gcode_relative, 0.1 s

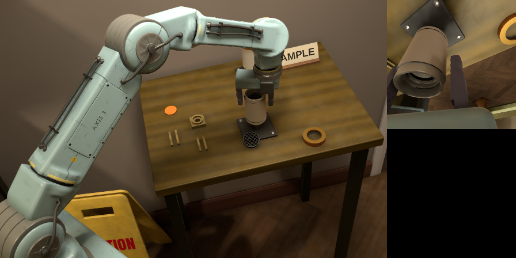R 692 -116 108, -1 0 -100, 49 -87 0, 66. Camera -33 -602 922, 48 51 -71, 63 -77 -13

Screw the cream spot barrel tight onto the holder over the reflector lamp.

G91 G1 X4.0 Y4.5 Z0.2 A0.2 B0.2 C10.6 S66.2
